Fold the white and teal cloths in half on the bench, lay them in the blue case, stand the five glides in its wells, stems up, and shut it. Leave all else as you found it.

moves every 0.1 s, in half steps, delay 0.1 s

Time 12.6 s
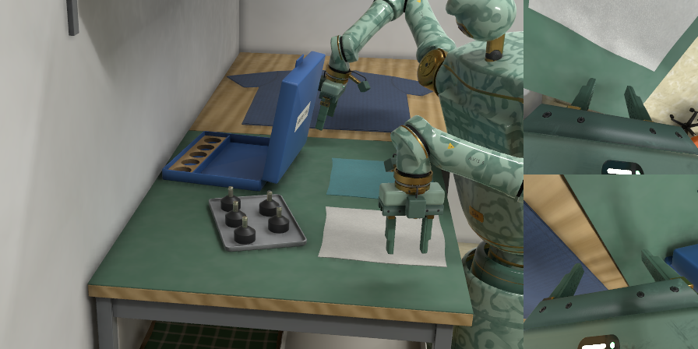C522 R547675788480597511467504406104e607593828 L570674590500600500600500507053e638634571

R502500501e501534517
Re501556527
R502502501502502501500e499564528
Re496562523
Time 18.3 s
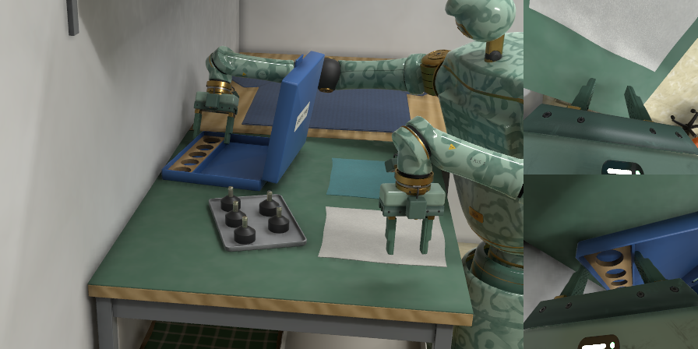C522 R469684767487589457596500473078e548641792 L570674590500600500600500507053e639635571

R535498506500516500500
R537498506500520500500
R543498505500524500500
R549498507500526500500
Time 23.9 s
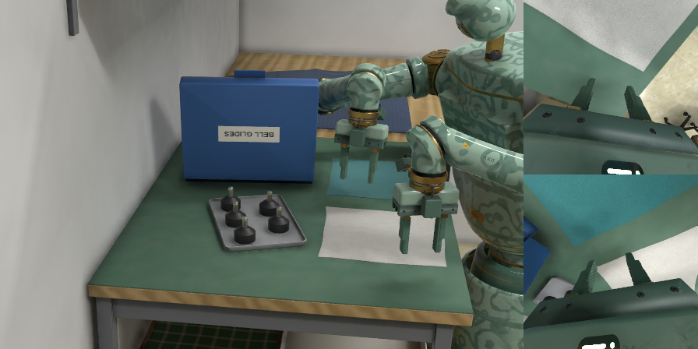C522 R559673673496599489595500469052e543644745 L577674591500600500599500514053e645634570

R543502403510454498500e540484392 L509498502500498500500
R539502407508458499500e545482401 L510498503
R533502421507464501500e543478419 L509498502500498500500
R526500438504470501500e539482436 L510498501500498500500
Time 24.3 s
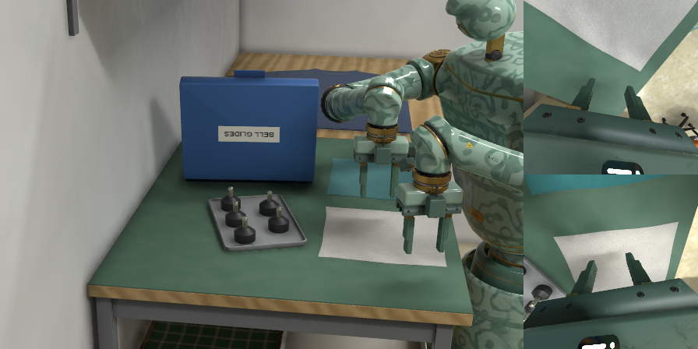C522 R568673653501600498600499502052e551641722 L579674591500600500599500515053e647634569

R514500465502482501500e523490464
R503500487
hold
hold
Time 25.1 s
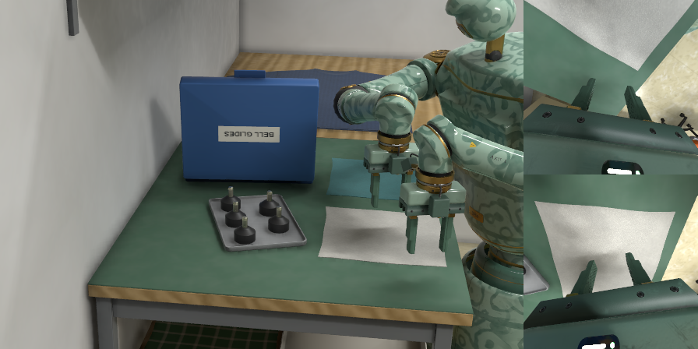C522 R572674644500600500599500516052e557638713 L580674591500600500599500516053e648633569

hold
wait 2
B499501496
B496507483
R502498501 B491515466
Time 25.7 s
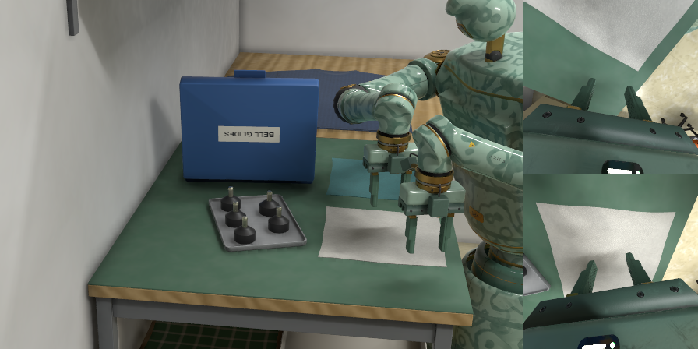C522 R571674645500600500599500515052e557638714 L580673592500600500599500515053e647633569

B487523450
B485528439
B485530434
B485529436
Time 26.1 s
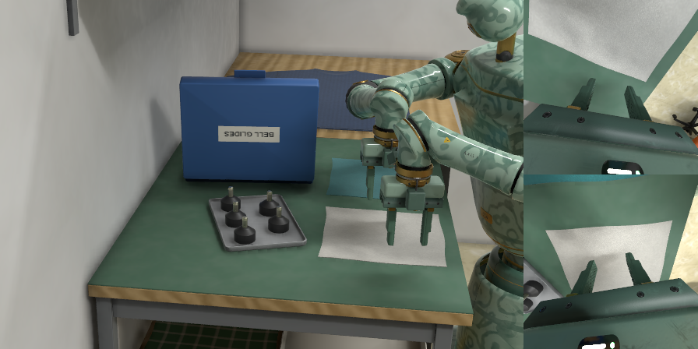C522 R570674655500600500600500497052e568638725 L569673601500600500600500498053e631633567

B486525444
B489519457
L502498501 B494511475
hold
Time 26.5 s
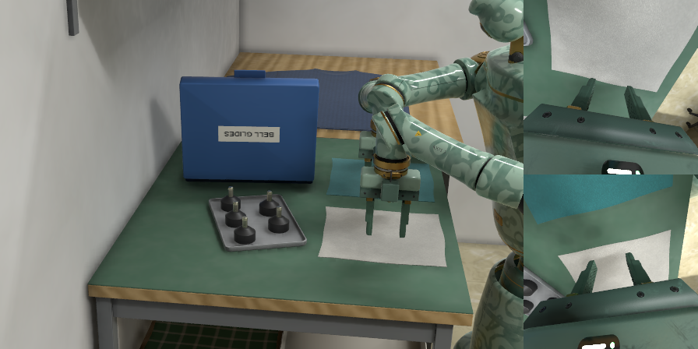C522 R570674662500600500599500485052e577638732 L562673609500600500599500485053e619633567

hold
hold
hold
R504532495 L503532497
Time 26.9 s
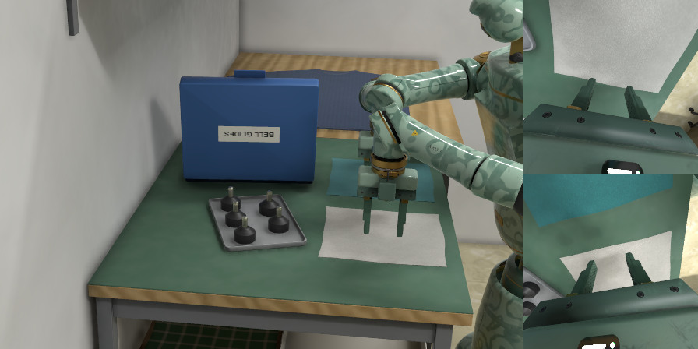C522 R570674662500600500599500485052e577638732 L562673609500600500599500485053e619633567

R508562491500498500500 L504562495
R506568492 L504568495
R505552497 L501552498
R503532500 L502532501500500500500
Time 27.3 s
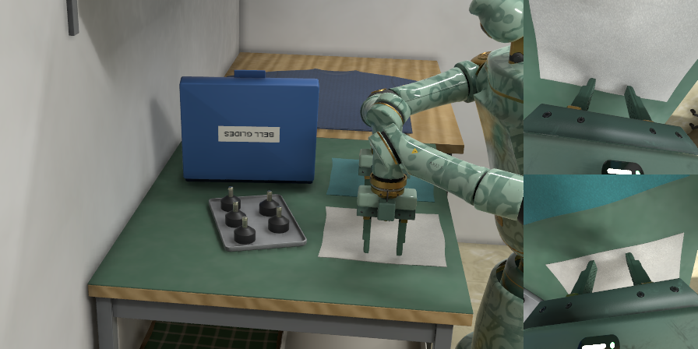C522 R571685661500600500599500486052e578646731 L562685608500600500599500485053e621638567

R502516501499500502488 L502516501500498500487
hold
R499512502501500498490 L500510500500500500490
R499510502501500498490 L500508500501500498490
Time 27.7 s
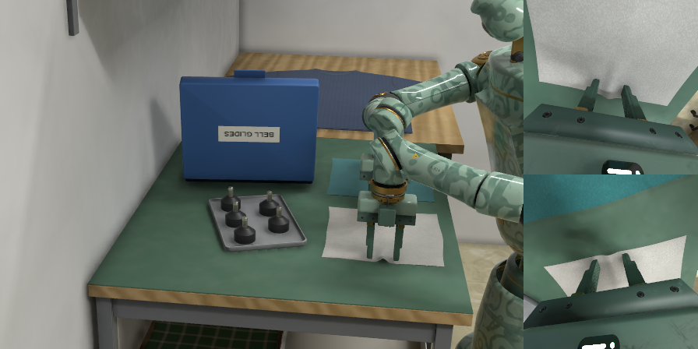C522 R571686661500600499599500486032e579648732 L563686608500600500599500486033e621639567

R497510500501500498490 L500508500501500498490
R499508502500500500490 L500506500500500500490
R500506500500500500490e503510497 L500506500500500500490
R500506500501500498490 L500504500500500500490
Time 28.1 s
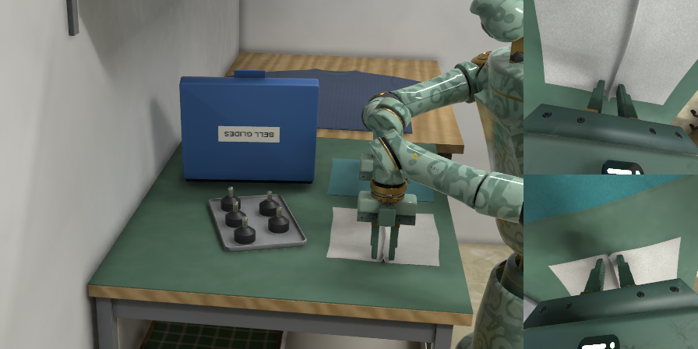C522 R571686661500600499599500486014e579649732 L563686608500600500599500486014e621639567

R500504500501500498493 L500504500501500498493
R500504500500500500493 L500504500501500498493
hold
L500504500500500500500
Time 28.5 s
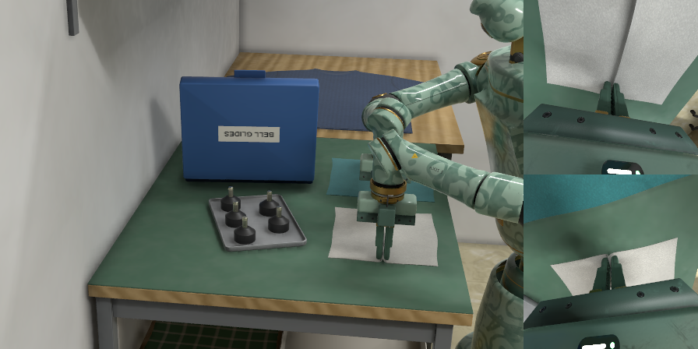C522 R571686661500600500599500486004e579649731 L563686608500600500599500486003e621639567

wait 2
R500478500 L502476501500500500495
R501448498 L504448501
R511418496500500500495 L514420499
R525404495e494422492 L525406498
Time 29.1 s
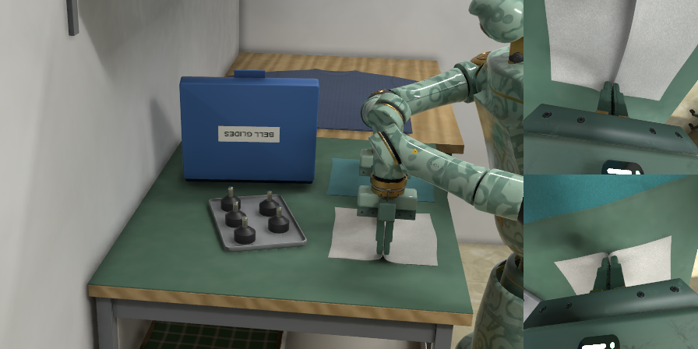C522 R571680661500600500599500486003e577641731 L563680608500600500599500486002e621635566

R529398496e497408495 L528398498
R527400496500500500500e501400498 L527400496
R518414497e507416495 L518414497
R510436498 L508438499
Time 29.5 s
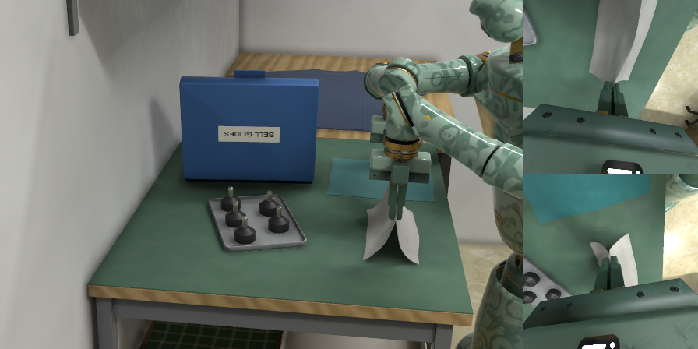C522 R576660660500600500599500486002e578622730 L568659607499600500599501486002e623626566

R490474502 L490474502e489478507
R472510505 L473510504e482496509
R454534508 L455532506e470510514
R444542510 L444542510
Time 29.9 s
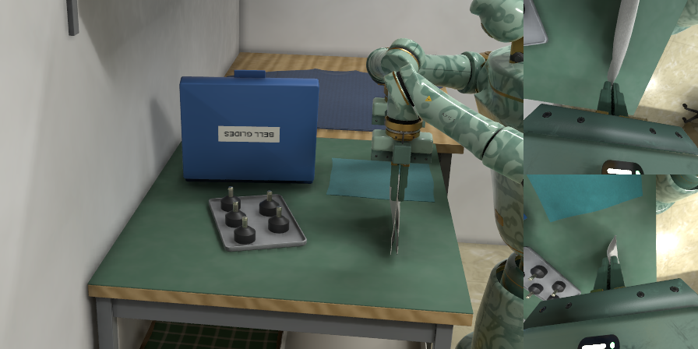C522 R575655660500600500599500486002e578620730 L566655608500600500599500486002e621623567

R436550511 L436548511
R431558513 L430556511
R430564511 L428564510
R430568511 L430568511
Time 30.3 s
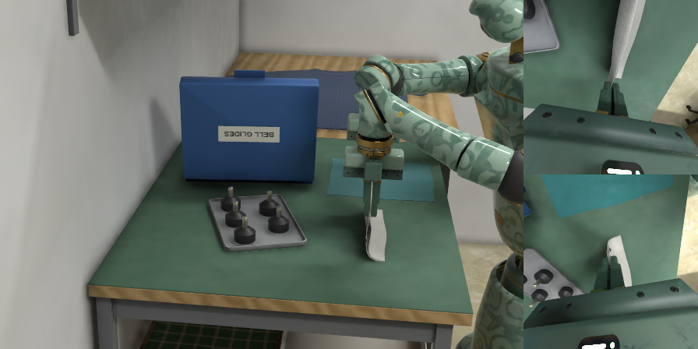C522 R562665662501600500599499486002e577630730 L553665610501600500599499486002e612628572

R440566509 L438564511
R450562510 L448560508
R461554506 L459554505e478544526
R471548504499500502518 L471548504500500503518
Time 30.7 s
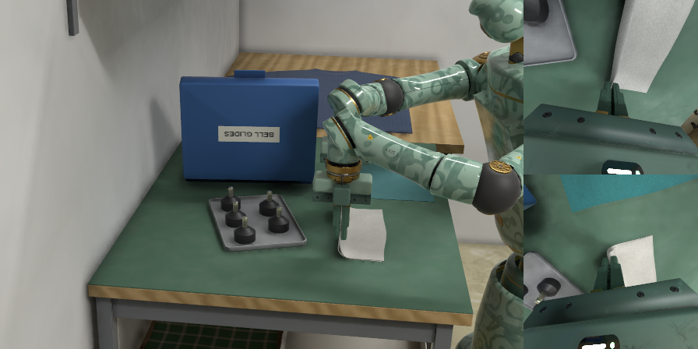C522 R549679664501600500599499486002e578639729 L540679612501600500599499486002e603636579

R483526501 L485528503
R494502500 L493500502
R500468500 L500468500
R505446504499500502504 L506446502499500502504
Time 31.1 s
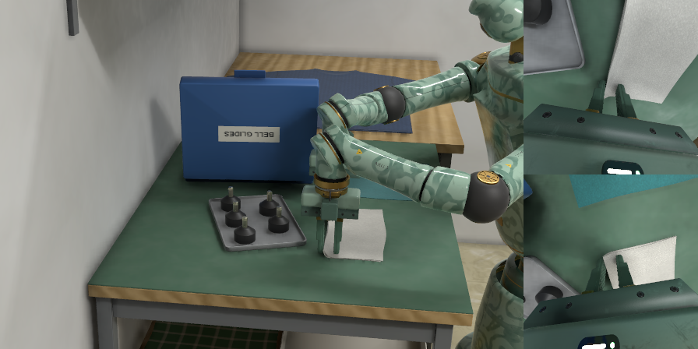C522 R544684665501600500599499486020e579641727 L536684612500600500599500486020e600640582

R518442526 L519444521500500500500
R534450553500500500508 L535452545500500500508
R549470578e471500599 L548472573
R558486592501500498509e476504611 L558486589500500500509
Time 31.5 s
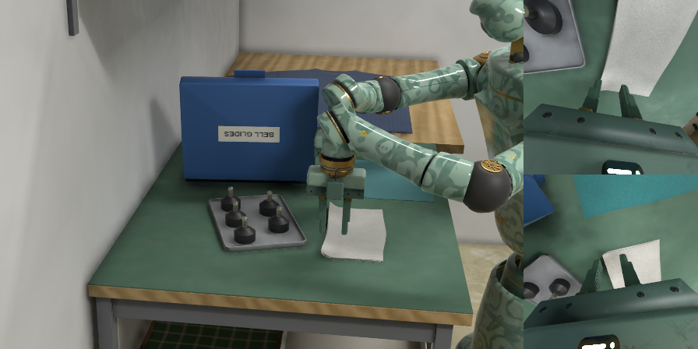C522 R547675670500600499599500486032e576638735 L539675616500600500599500486032e601635581

R562498597e484502615 L560494599
R559496600501500498511e493494613 L558496602501500498511
R557496603e502492609 L554496604
R552496605e510492608 L552496605
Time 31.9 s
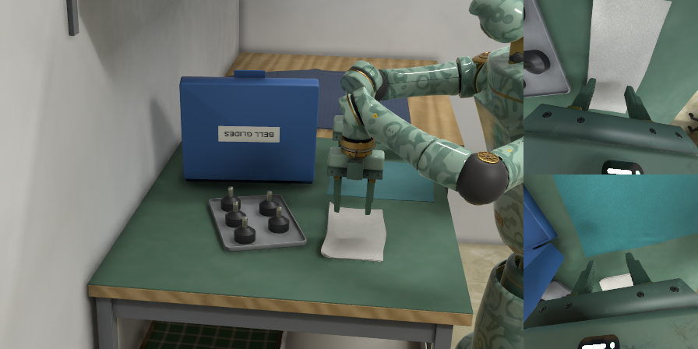C522 R559673689499600499599501486052e572639758 L551673636499600500599501486052e598632583

R550500605e517496606 L548498607
R548502607e526496606 L545500607
R547502608e534498605 L544502606
R544502609e544500603 L544502606
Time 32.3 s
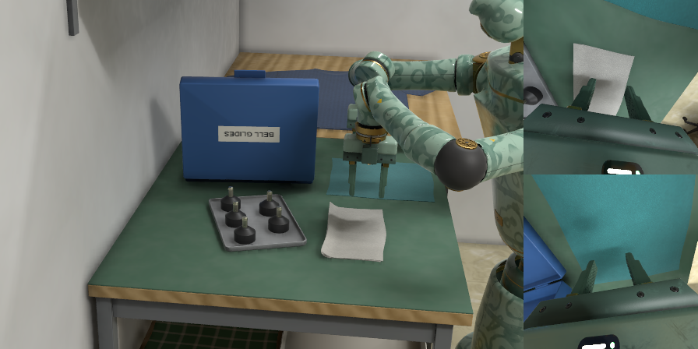C522 R570673713499600499599501486052e578638787 L561673660499600500599501486052e588629596

R541504603e550502598 L542502602
R539504596e555502589 L537502595
R534502584e554502578 L533502581
R527502567e547500559 L528500566501500498500
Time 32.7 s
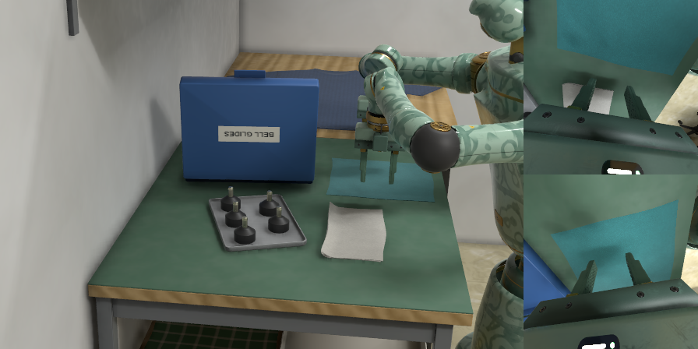C522 R577673732499600499599501486052e586639802 L569673678499600500599501486052e582627608

R517502538 L516500537
hold
L500500500
R500498500 L500498500500500500500
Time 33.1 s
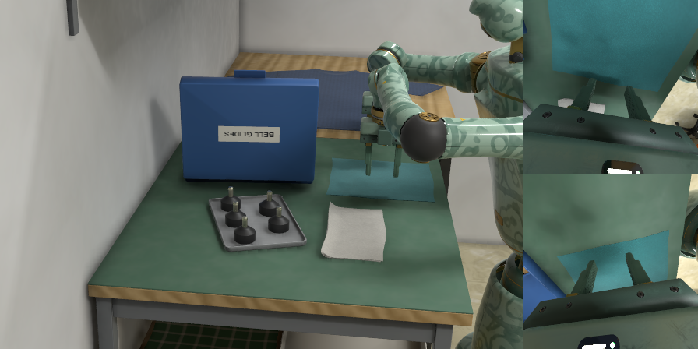C522 R580674741500600499599500486052e593639810 L572674687500600500599500486052e580626616

L502498501
hold
hold
R503500500
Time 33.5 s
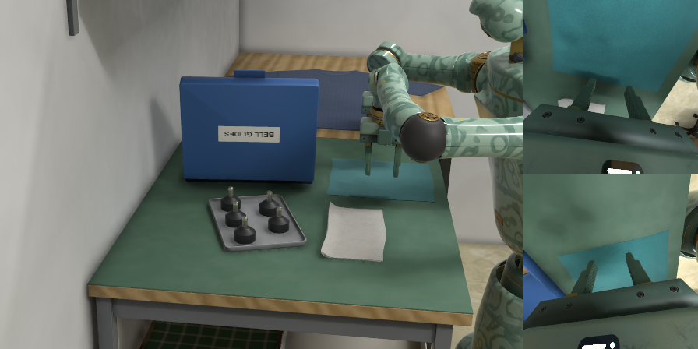C522 R580674741500600500599500486052e593639810 L572673687500600500599500486052e580626616

hold
hold
R501498498
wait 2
R500532497 L502532501
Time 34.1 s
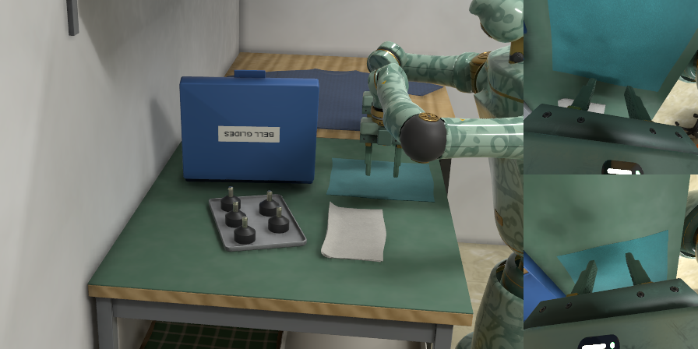C522 R581674741500600500599500486052e593639810 L572673687500600500599500486052e580626616

R498562496501500498500 L500562503
R498570499 L500570503
R500552500 L499552502
R503532500e510534498 L503532500
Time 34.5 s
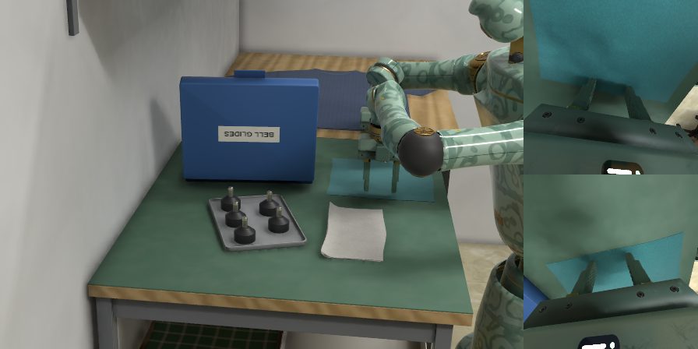C522 R580685740501600500599499486052e594646810 L572685688500600500599500486052e579633616

R503516500500500503488 L503516500502500501488
hold
R499512502501500498490 L498512499500500500490
R497510500501500498490 L498510499498500499490
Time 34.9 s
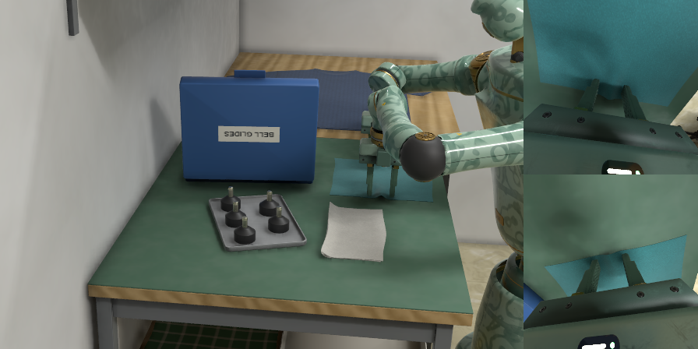C522 R581686740500600500599500486032e595650809 L572686688500600500599500486032e580636616

R497508500500500500490 L497510500498500499490
R499508502500500500490 L498508499500500500490
R500506500500500500490 L500508500500500500490
R500506500500500500490 L500506500500500500490
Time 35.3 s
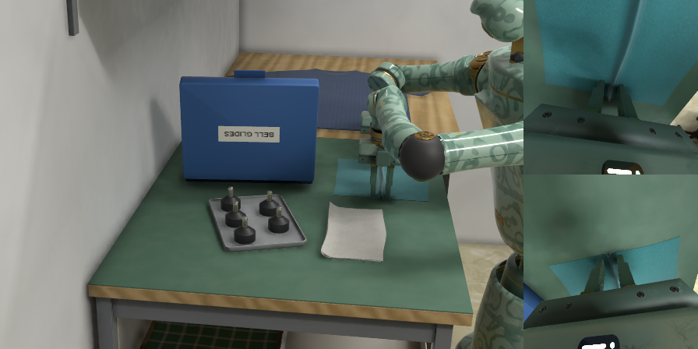C522 R580686740500600500599500486014e595649809 L572686688500600500599500486013e580635616

R500504500500500500493 L498506499500500500493
R500504500500500500493 L498506499500500500493
hold
L498504499500500500495
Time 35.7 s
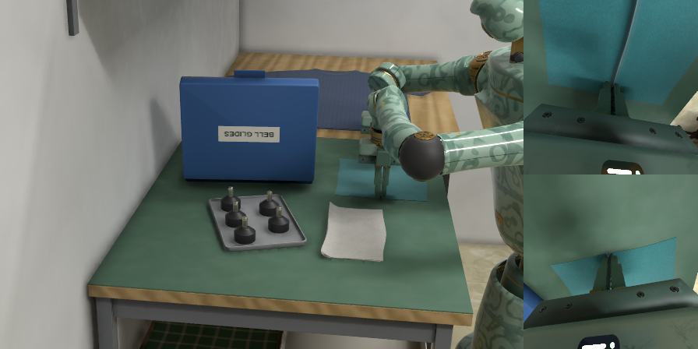C522 R580686740500600500599500486004e595649809 L572686688500600500599500486003e580635616

hold
hold
R503476500 L503478500
R511448496 L511450499
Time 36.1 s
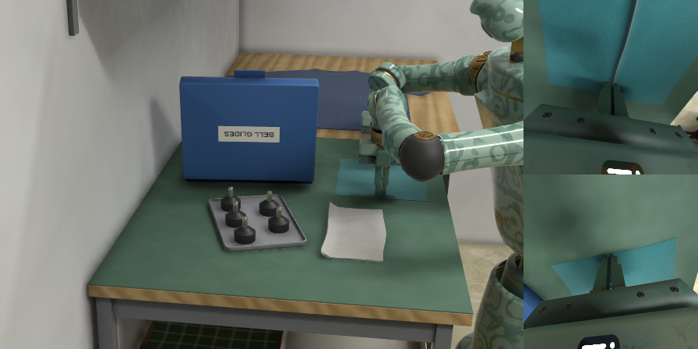C522 R581686740500600500599500486003e595649809 L572686688500600500599500486002e580635616

R536426491500500500495 L538426496e502442494
R563418488 L564418489e506434490
R577416487498500499500 L578416488
R578416488e494402492 L578418488
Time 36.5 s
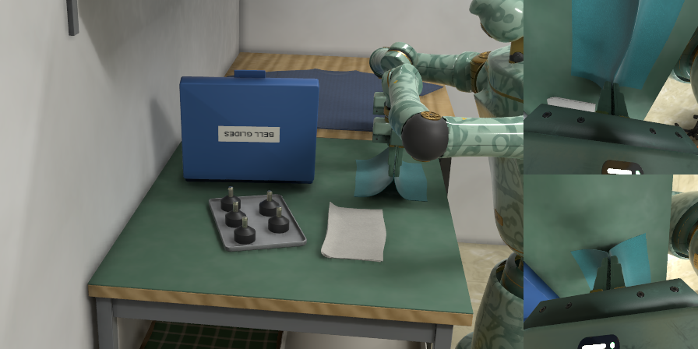C522 R589671738499600500599501486003e591637809 L581671687499600501599501486002e580625615

R567420492 L566420490
R551426493 L549426492
R518452497 L518452497
R492482501 L490482502
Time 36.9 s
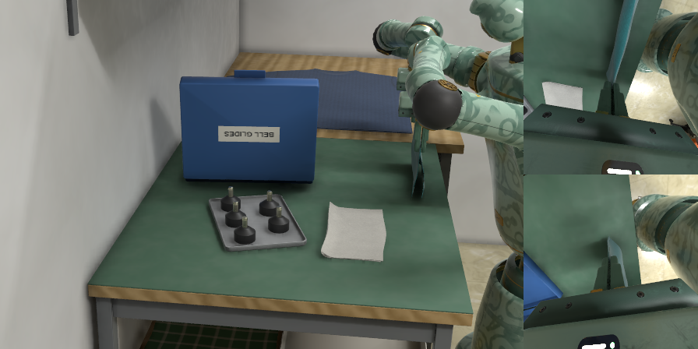C522 R601656737499600500599501486002e591618808 L593656685499600501599501486002e584609613

R466516506 L466514506
R449536507 L451536508
R437550509 L437550509
R427556512 L427556512e482566511
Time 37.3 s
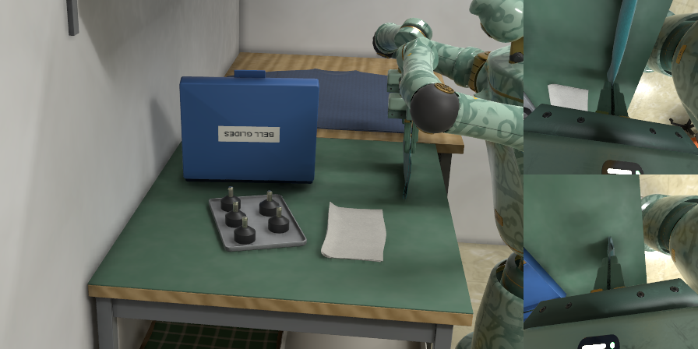C522 R593660738501600500599499486002e591621808 L585660686500600500599500486002e583611614

R423566513 L424564512
R424570512e502576501 L424570512
R433572511e503574497 L431570510
R441568510e505566494 L443568509
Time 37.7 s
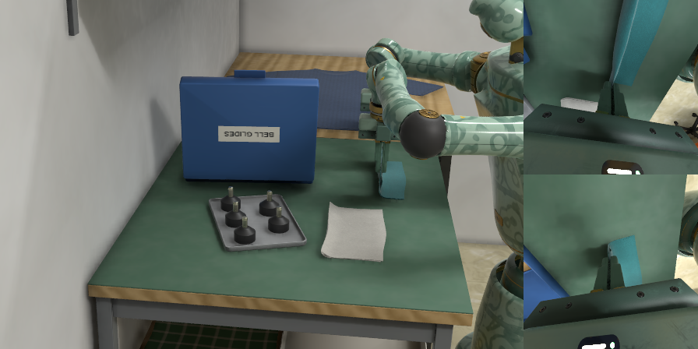C522 R578673740501600500599499486002e592635810 L570673688501600500599499486002e580624617

R454560508e506556492 L454560508
R466550506500500503518 L466550506502500501517
R482530503 L482528503
R494504500 L494504500
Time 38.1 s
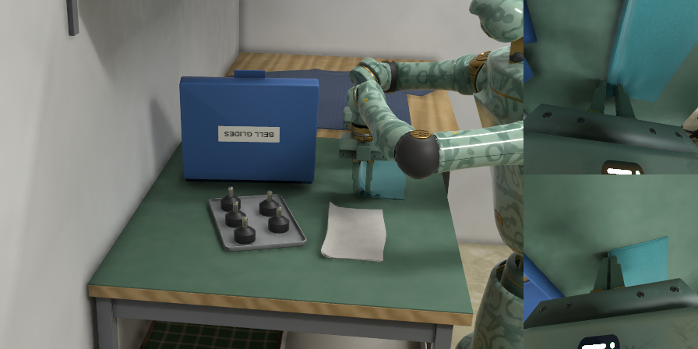C522 R569685742501600500599499486020e593647808 L561685690501600500599499486019e579637620

R500470500 L500470500
R500446497 L500448494499500502503
R497442476 L496444468
R492452448500500500506 L491454437500500500504
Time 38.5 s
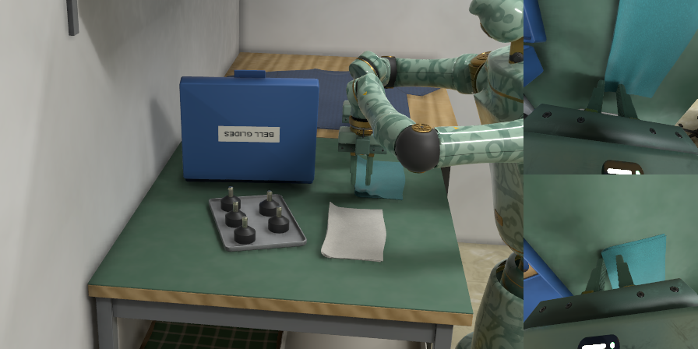C522 R568677740500600500599500486020e590641807 L560677687500600499599500486022e579630618

R486472415 L486472409
R483488396500500500504e442490408 L483486396500500500504e532504417
R481496389e446500396 L483494391e537512416
R482496388500500500505e455500393 L482498388500500500505e543512419
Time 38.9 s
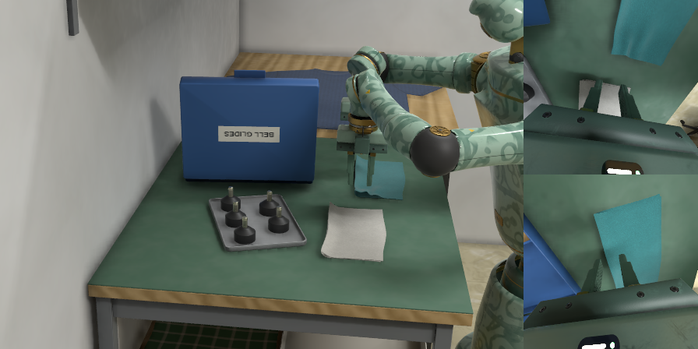C522 R565673721500600500599500486030e579637789 L557673667500600500599500486030e585630601

R482498388 L481498389e545512425
R480498388 L478498390
R476500390499502502500 L474500391498502499500
R471502389 L470500390
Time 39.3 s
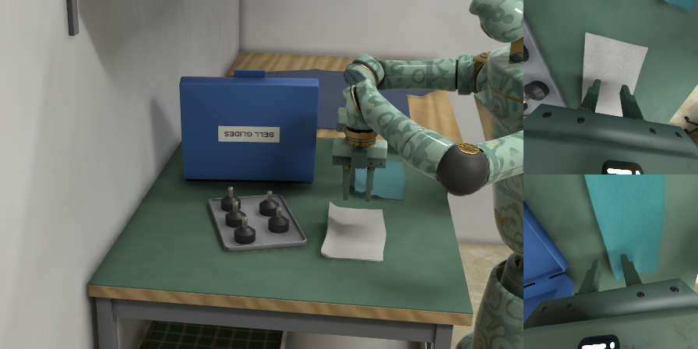C522 R560673698501600501599499485035e573635767 L552673644500600501599500485035e595632587

R463502392e498508388 L462500394
R453500397e507512387 L452502399499500502500
R444500408 L445502411
R440502420 L441500421
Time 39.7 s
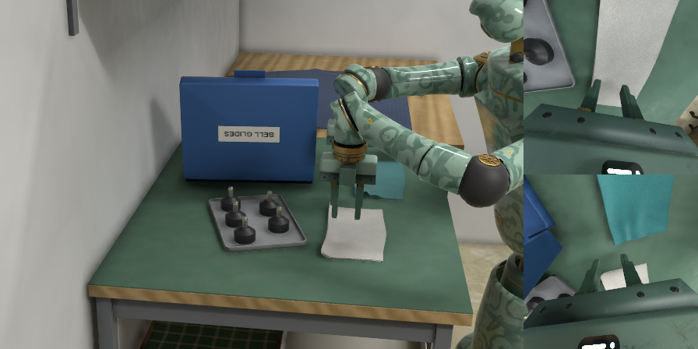C522 R553673679501600501599499485035e573636749 L544673625500600501599500485035e599634582

R442500435 L445498435
R452500449 L453498450499498502500
R472500471497498503500 L472498474
R489500491 L491498492
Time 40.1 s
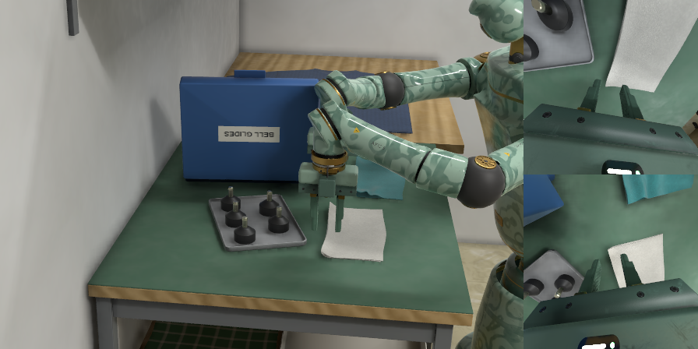C522 R542673666501600501599499485035e578634728 L534674612501600501599499485035e598635583

R497500500497500503500
hold
hold
hold
R500498503 L500498503
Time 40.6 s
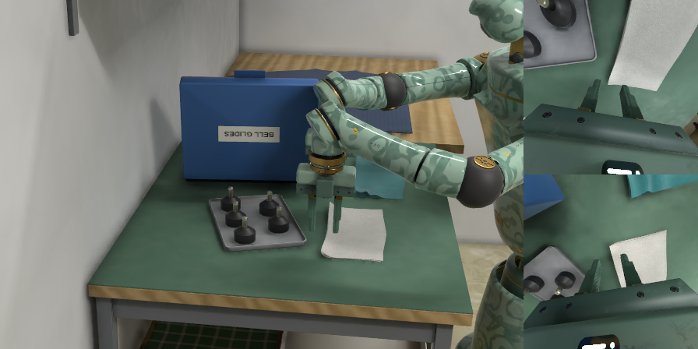C522 R541674665500600500599500486035e579634726 L533674612500600500599500486035e598635584

L499498504
hold
hold
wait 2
Re499484504
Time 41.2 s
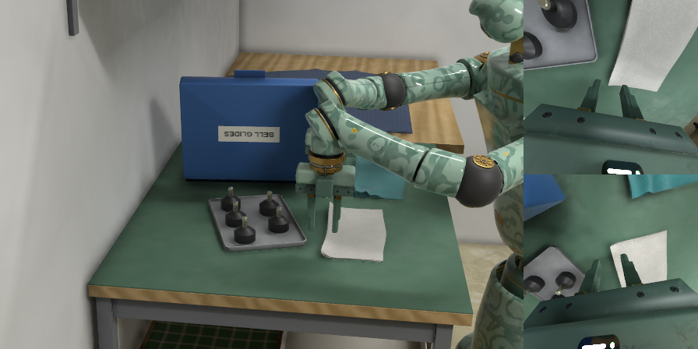C522 R541673666500600500599500486035e579634726 L533673612500600500599500486035e597635584

Re496472507
Re495468509
Re496474507
hold
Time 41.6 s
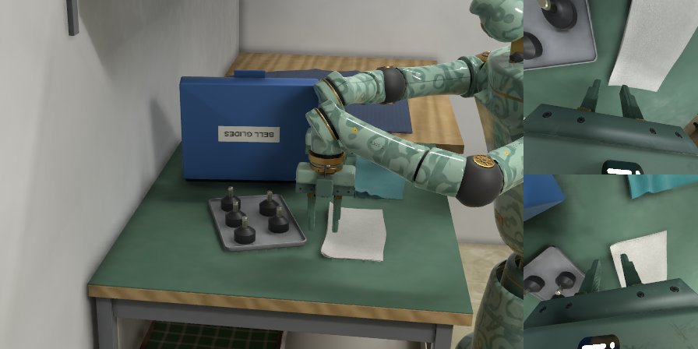C522 R542674666500600500599500486035e578630727 L533673612500600500599500486035e597635584

hold
hold
hold
R500528500 L500528500
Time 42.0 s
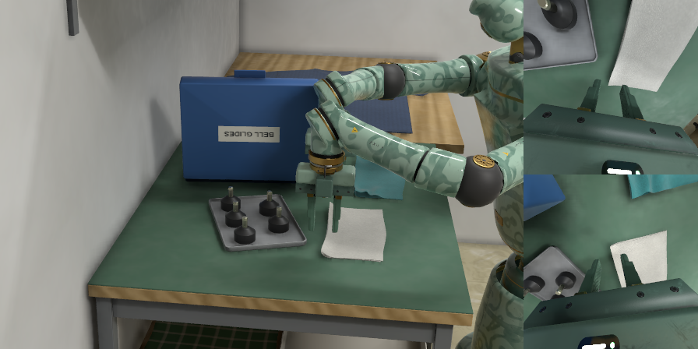C522 R541674666500600500599500486035e578628728 L533673612500600500599500486035e597635584

R500556497 L500556500
R500562497 L499562502
R501544498500500500493 L502542501500500500493
R510520501 L510520501
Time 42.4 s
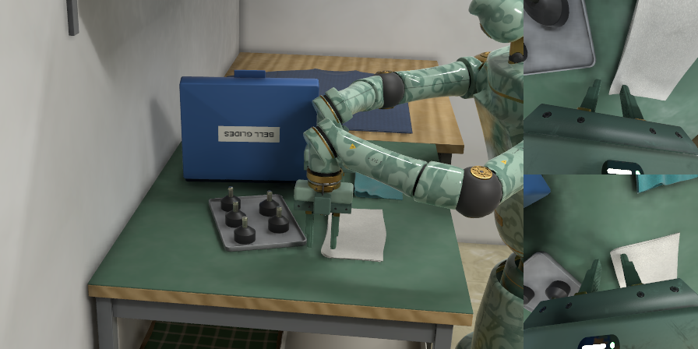C522 R541684665500600500599500486028e578634728 L533684612501600500599499486028e598641584

R517506499500500500484 L517506499500500500484
R517500499 L518500497
R515498497500500500494 L518498497500500500494
R514498499500500500488 L515498497500500500488
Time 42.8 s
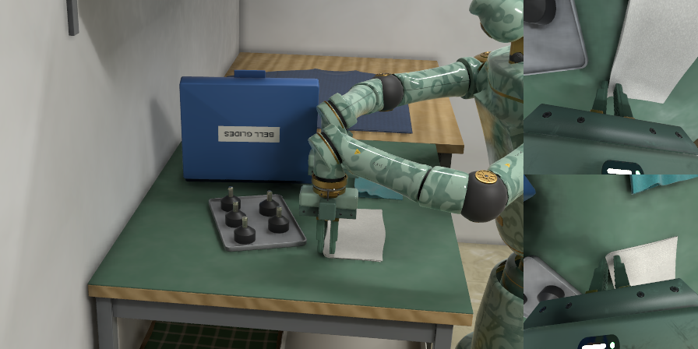C522 R544685665500600500599500486003e577635729 L536685612500600500599500486003e600641582

R514498499 L513498498
hold
L504498501
hold
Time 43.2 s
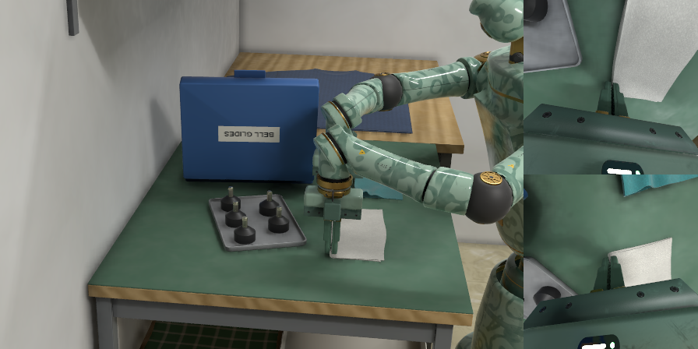C522 R546685665500600500599500486002e577635730 L537685612500600500599500486002e602641581

hold
hold
R501472498 L500472500
R503442500500500503500 L502444501500500503500
R504412501499500510500 L506412500499500507500
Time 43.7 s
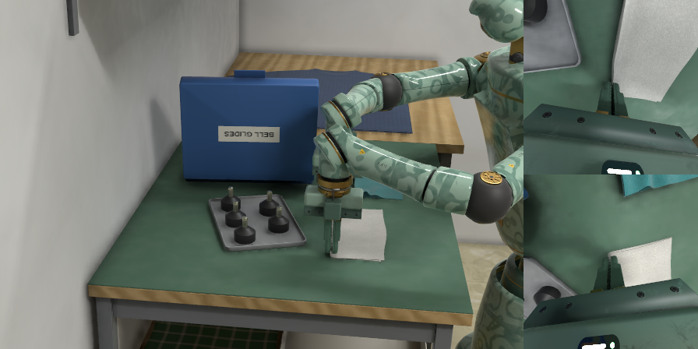C522 R546684664501600500599500486002e577634730 L537684612501600500599499486002e601640581

R504398501499500517500 L508398499499500510500
R506392502500500521500 L509392502500500513500
R507398511499498523500 L512400510500498513500
R508424541493490520500 L527426539500490513500
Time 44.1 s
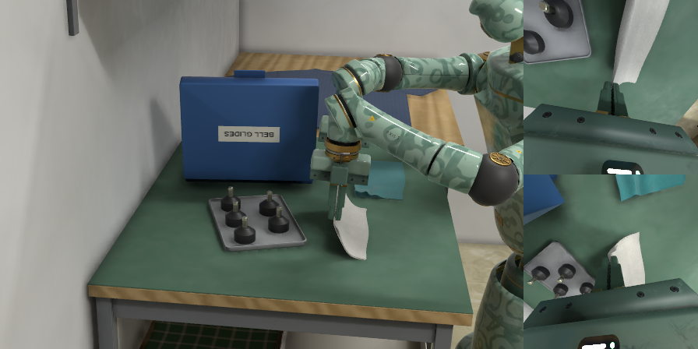C522 R546664665490599500598510486002e577622732 L538664612493600500599507485002e603630579

R507454575489482519500 L543452570500482513500
R504476598487478518500 L550474595500476513500
R500484602487476518500 L549482602501474511500
R493488601490474518500 L547488605502472513500
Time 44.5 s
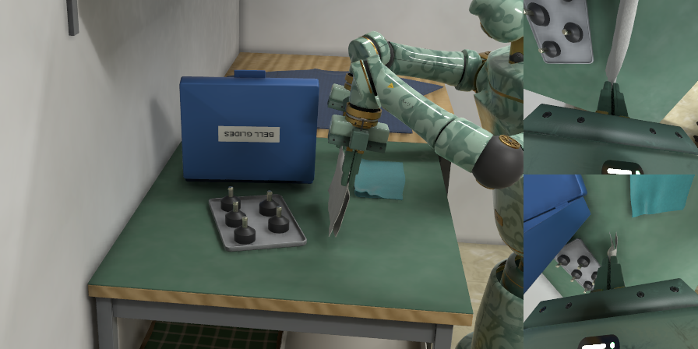C522 R547652680473596489596526496002e573619759 L547652627482598497598518499002e603621579

R483490604492472519500 L543488607504470511500e466468540
R471490602494472519500 L536488612505466512500
R461490598497470521500 L527488613507464511500
R452490590499470523500 L522488610508464512500
